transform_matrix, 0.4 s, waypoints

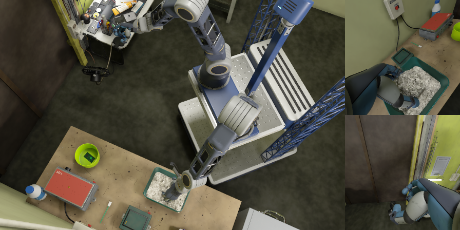R 586 -434 273, 67 21 -71, 30 -95 0, 19, tips 14 18 91, 14 62 92, 5 37 62, -8 34 55. L 603 297 179, -4 -44 -90, -79 -54 30, 62, tips 13 -2 105, 18 -77 105, 3 -77 105, -11 -77 102. Camera 702 503 1545, -16 -35 -93, -93 36 2
right matrix: 0.678 0.299 0.671 0.586 0.211 -0.954 0.211 -0.434 0.704 -0.002 -0.711 0.273; gripper: 0.019; thumb: 0.014 0.018 0.091; index: 0.014 0.062 0.092; middle: 0.005 0.037 0.062; ring: -0.008 0.034 0.055
left matrix: 0.613 -0.788 -0.045 0.603 -0.722 -0.537 -0.435 0.297 0.319 0.299 -0.899 0.179; gripper: 0.062; thumb: 0.013 -0.002 0.105; index: 0.018 -0.077 0.105; middle: 0.003 -0.077 0.105; ring: -0.011 -0.077 0.102

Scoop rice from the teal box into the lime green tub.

right matrix: 0.678 0.299 0.671 0.586 0.212 -0.954 0.211 -0.434 0.704 -0.001 -0.711 0.273
left matrix: 0.473 -0.881 0.021 0.662 -0.739 -0.410 -0.535 0.254 0.480 0.238 -0.845 0.193; gripper: 0.047; thumb: 0.016 -0.048 0.094; index: 0.017 -0.051 0.103; middle: 0.003 -0.063 0.103; ring: -0.011 -0.070 0.102
